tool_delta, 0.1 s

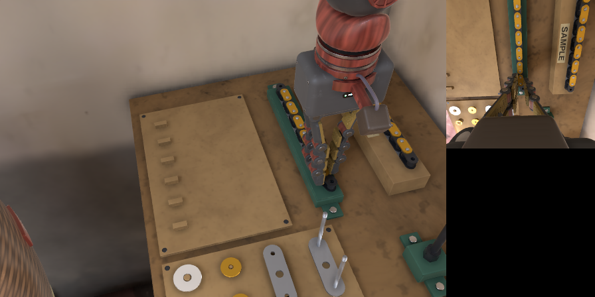R 111 469 365, 0 100 1, 97 0 23, 12. Base. Camera 1281, -4 76 65, 100 6 0

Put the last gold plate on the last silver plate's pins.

R500499505500500500515 B500500500
